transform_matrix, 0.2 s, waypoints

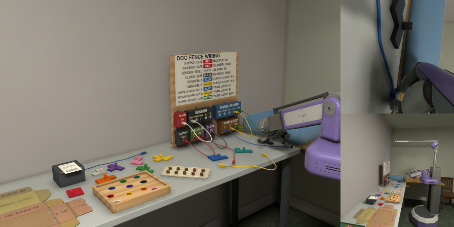R 410 -442 12, -71 -26 -65, 35 -94 -1, 0, tips 15 40 121, 16 63 122, 7 32 71, -8 28 64, -17 31 57. Base. Camera -171 1315 626, 63 -75 -22, -77 -64 -3
matrix: 0.610 0.351 -0.710 0.410 0.237 -0.936 -0.259 -0.442 -0.756 -0.010 -0.655 0.012; gripper: 0.000; thumb: 0.015 0.040 0.121; index: 0.016 0.063 0.122; middle: 0.007 0.032 0.071; ring: -0.008 0.028 0.064; little: -0.017 0.031 0.057
base: 0.000 0.000 0.000

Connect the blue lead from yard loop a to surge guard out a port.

matrix: 0.610 0.351 -0.710 0.412 0.237 -0.936 -0.259 -0.442 -0.756 -0.010 -0.655 0.019; thumb: 0.017 0.054 0.115; index: 0.018 0.050 0.119; ring: -0.008 0.028 0.063; little: -0.016 0.030 0.058
